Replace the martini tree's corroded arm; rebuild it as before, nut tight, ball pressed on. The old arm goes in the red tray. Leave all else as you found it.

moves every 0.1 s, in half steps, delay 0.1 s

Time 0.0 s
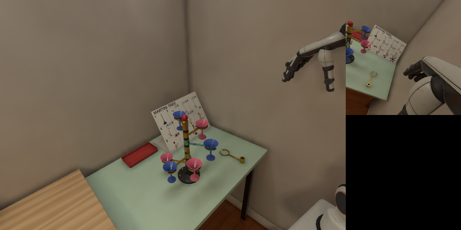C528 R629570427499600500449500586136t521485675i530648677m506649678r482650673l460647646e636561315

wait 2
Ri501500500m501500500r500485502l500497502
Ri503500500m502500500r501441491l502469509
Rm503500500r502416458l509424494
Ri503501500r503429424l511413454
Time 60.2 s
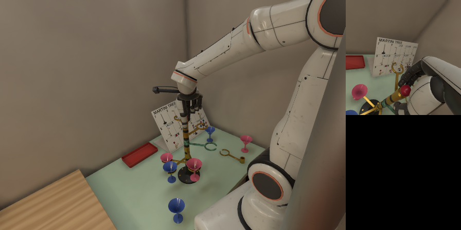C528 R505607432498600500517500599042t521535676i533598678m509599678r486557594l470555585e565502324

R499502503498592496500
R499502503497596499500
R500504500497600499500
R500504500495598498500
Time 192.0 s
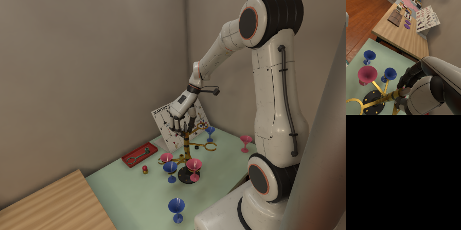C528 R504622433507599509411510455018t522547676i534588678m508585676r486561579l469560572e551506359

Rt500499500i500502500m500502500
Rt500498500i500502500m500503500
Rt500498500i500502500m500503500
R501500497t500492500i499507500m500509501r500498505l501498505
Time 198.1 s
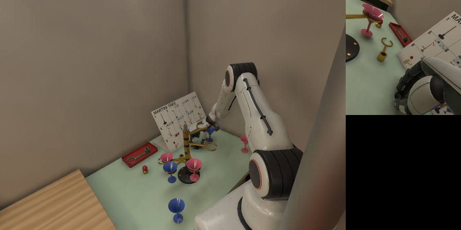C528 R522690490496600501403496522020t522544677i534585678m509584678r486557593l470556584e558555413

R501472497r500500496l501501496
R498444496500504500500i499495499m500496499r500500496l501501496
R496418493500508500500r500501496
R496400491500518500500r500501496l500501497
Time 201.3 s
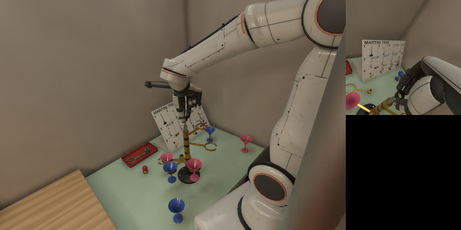C528 R504601432501600505531495595018t522545676i533585678m509584678r486560580l469560572e565502326

hold
hold
hold
R501500502
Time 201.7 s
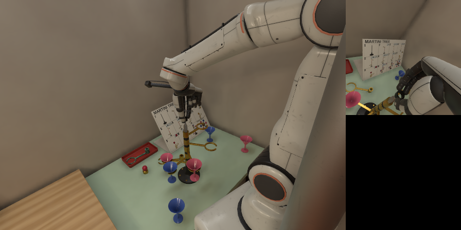C528 R504601432501600504531496595018t522545676i533585678m509584678r486560580l469560572e565502326

hold
R503500501
hold
R502500499
hold
R501508502496500502500
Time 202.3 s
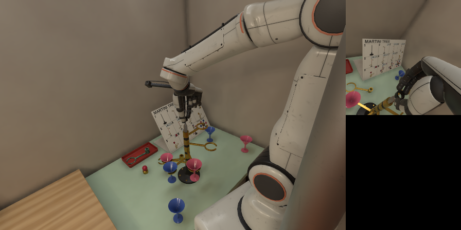C528 R504601432501600504531496595018t522545676i533585678m509584678r486560580l469560572e564502326

R503518505493500504500
R504526504495500503500
R503528501
R502530499
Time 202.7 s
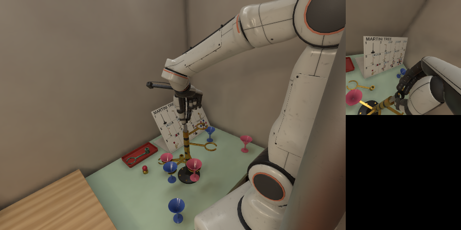C528 R505604433499600500531500595018t522545676i533585678m509584678r486560580l469560572e563502328

R502532499500500500500
R502534499
R502534499t500508498i499494498r499501499
R502532499
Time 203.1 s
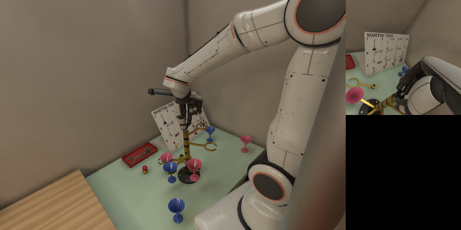C528 R505612433499600500531500595018t522545676i533585678m509584678r486560580l469560572e560502330

R502526499
R502514499
hold
R502504499
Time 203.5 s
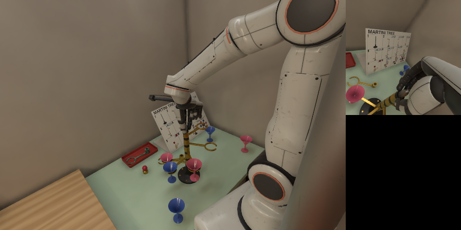C528 R505617433499600500531500595018t522544676i533584678m509584677r485561579l469560572e559502332

hold
Ri500496498m500498499r500501500
Rt500504499i500498499m500499499
Rt500499500i500501500m500501500r500500499
Rr500499500
Rt500498500i500502500m500502500
Rt500498500i500503500m500502500
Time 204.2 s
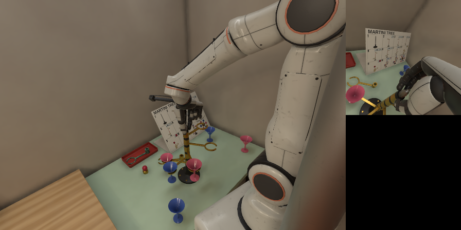C528 R505617433499600500531500595021t522543676i534585678m509585677r486560579l469560572e559502332

Rt500496500i500504500m500504500
Rt500492500i500511500m500511500r500498506l501498505
Rt500495500r500498505l500498504
Rm500507501r500498510l501497508
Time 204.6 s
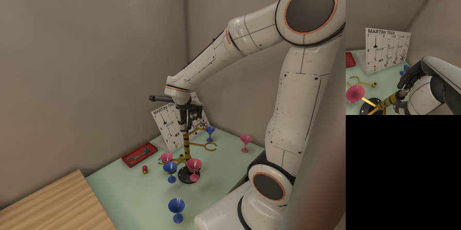C528 R505617433499600500531500595035t521537677i534593678m509593677r486559583l469558575e558502332

Rr500499507l500499505
R502482499r500499506l500500504
R502458499r500500503l500500502
R500434500r500500503l501500502
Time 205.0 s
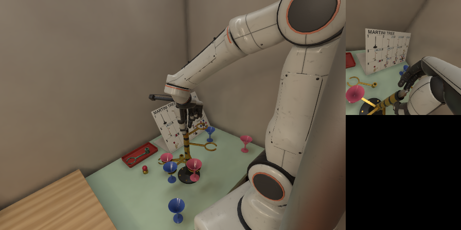C528 R505615433499600500531500595040t521536676i534597678m509597678r486557591l469557581e559502332

R499422503l501500502
R495438507498504501500l501500502
R487466515498508501500
R475500530497512499500l500499501
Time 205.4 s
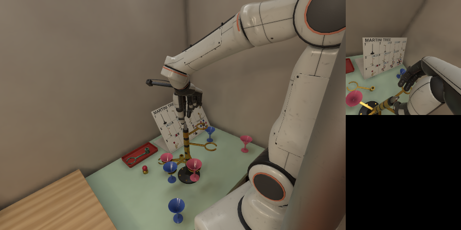C528 R504601434498600500533501594040t521536676i534597678m509597678r486557594l470556583e563502327

R463528543499518498500l500499501
R457550553500524500500
R453560559500528500500
R457570557498530501500
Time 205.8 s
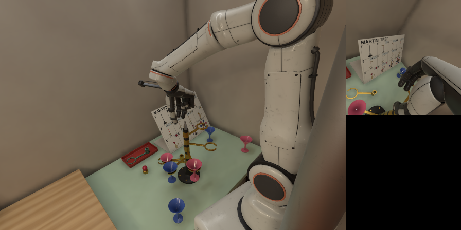C528 R495608443499600499547501588040t521536676i534597678m509597678r486557594l469555585e551503340

R466578553501530502500
R480586546501530502500
R494590537501530502500
R504594527502528504500
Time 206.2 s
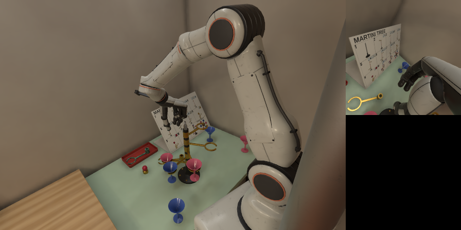C528 R488626454499600498566503575040t521536676i534597678m509597678r486557594l469555585e534510359

R512596521502528504500
R520598517501528502500
R520598517501528502500
R520598517501528502500
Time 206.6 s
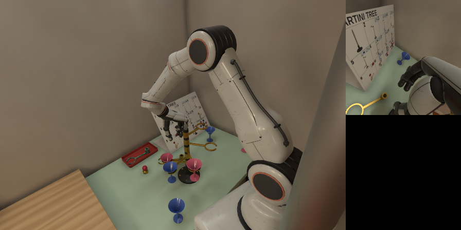C528 R490648459497600498581504559040t521536676i534597678m509597678r486557594l469555585e524520373

R520596517501528502500
R520596517501528502500
R517594516501526502500
R516578514501522502500
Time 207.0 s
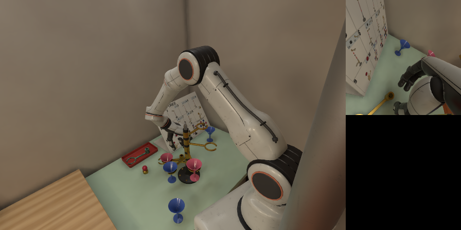C528 R494670464496600498592504540040t521536676i534597678m509597678r486557594l469555585e516533385

R512554510501516502500
R506526504501508502500
R504508500
hold
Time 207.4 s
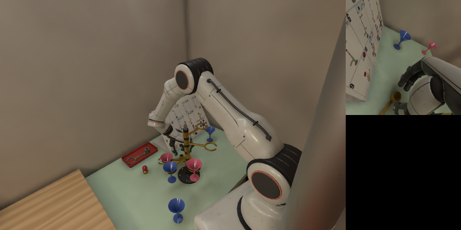C528 R495680466495600499595505530040t521536676i534597678m509597678r486557594l469555585e514543392

R502498499
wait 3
R502496499
hold
hold
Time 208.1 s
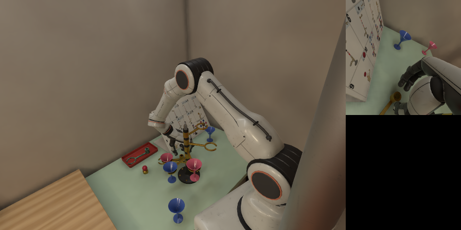C528 R495680466495600499595505531040t521536676i534597678m509597678r486557594l469555585e514543392

hold
R501520497
R501540497
R501542497
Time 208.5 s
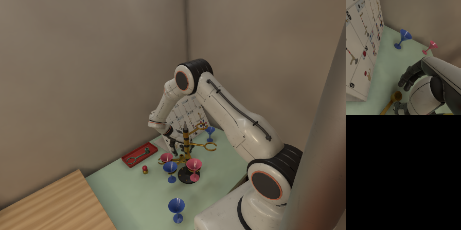C528 R495683466495600499595505531040t521536676i534597678m509597678r486557594l469555585e513544392

R502528499
R502512499
R502504499
hold
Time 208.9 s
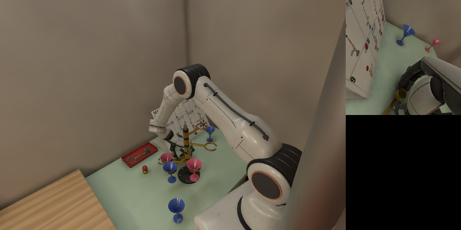C528 R495688466495600499595505531040t521536676i534597678m509597678r486557594l469555585e512548394

R502498499
Rt500503500i500499500m500497500
Rt500508500i500493500m500491500
Rt500512500i500490500m500488500
Rt500511500i500489500m500489499
Rt500505500i500491500
